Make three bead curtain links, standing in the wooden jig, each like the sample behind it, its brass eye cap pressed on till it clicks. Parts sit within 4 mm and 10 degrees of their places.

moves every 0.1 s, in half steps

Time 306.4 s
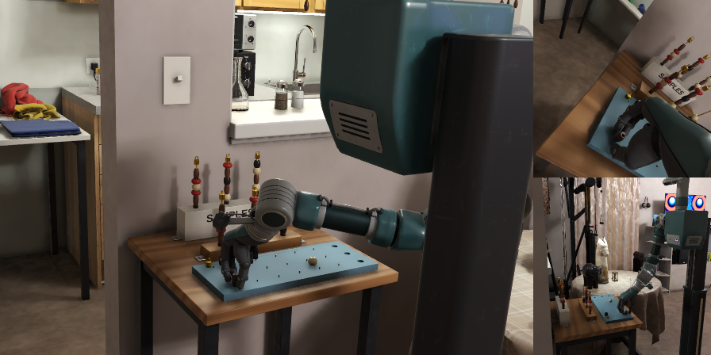C515 R488631549498600503450496587019t515530624i524565625m507564625r490540566l479539559e586592524

hold
hold
Rt500505500i500496500m500496500
Rt500505500
Rt500505500i500496500m500495500
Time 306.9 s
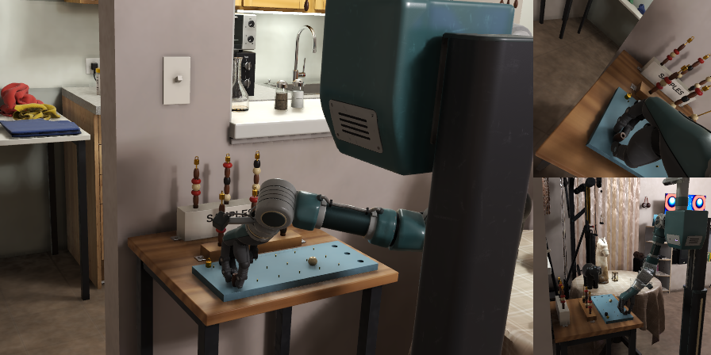C515 R488630550498600503450496587012t515533624i524561625m507561625r490540566l479539559e586592524

Rt500504500i500495500m500495500
Rt500504500m500495500
Rt500499500i499500500m500495500
Rt500504498i499498499m500499499
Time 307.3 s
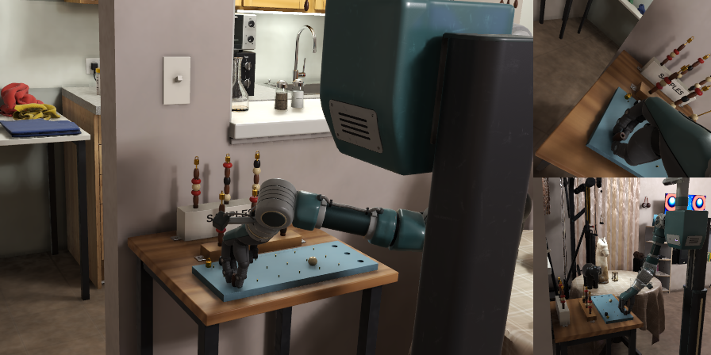C515 R488630550497600504450496587008t515534625i523559626m507555626r490540566l479539559e586592524

Rt500507498i499497499r500500497l500500498
R500494497t500506498i500497499
R500484497t501504499r500500497l501500497
R498472499r500501498
